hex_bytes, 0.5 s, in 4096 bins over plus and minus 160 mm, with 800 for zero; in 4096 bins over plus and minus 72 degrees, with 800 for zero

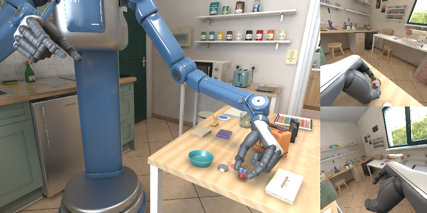R -265 25 604, 77 61 -19, -11 -16 -98, 36, tips 22 26 176, 21 106 178, 9 62 106, -15 58 94, -31 56 85. L 298 403 609, -59 76 -27, -42 0 91, 16, tips 21 -39 177, 21 -92 179, 9 -62 105, -14 -57 94, -30 -56 84. Camera 1239, 0 28 96, 100 -1 0

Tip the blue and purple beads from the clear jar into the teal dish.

800800800800800800BC48008008008008008008008008008008008008008008008058077FF800800800FF681B7157B18278C37B28047F679F8047F97A480E7F07AD
